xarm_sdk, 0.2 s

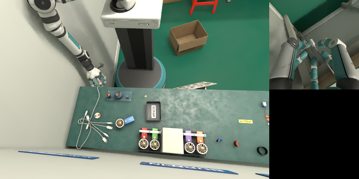R 394 -200 722, 44 31 -84, 85 17 50, 39, tips 0 -28 147, 27 -9 147, 16 22 147, -16 22 147, -26 -8 147. Base. Camera 775 255 1681, -36 -18 -92, -16 98 -13
arm.set_servo_cartesian([394.0, -200.4, 722.4, 149.2, -10.8, 107.9])
arm.set_gripper_position(212)
arm.move_thumb(0.0, -27.8, 147.0)
arm.move_index(26.9, -8.8, 146.7)
arm.move_middle(16.4, 22.3, 146.8)
arm.move_ring(-16.3, 22.3, 146.7)
arm.move_little(-26.0, -8.4, 146.6)
base.move(0.0, 0.0, 0.0)

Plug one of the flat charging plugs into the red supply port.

arm.set_servo_cartesian([407.3, -193.0, 704.6, 149.2, -10.8, 107.7])
arm.set_gripper_position(213)
arm.move_thumb(0.0, -27.9, 147.2)
arm.move_index(27.2, -9.0, 146.9)
arm.move_middle(16.6, 22.6, 146.9)
arm.move_ring(-16.6, 22.5, 146.8)
arm.move_little(-26.3, -8.6, 146.7)
base.move(0.1, -0.1, 0.0)
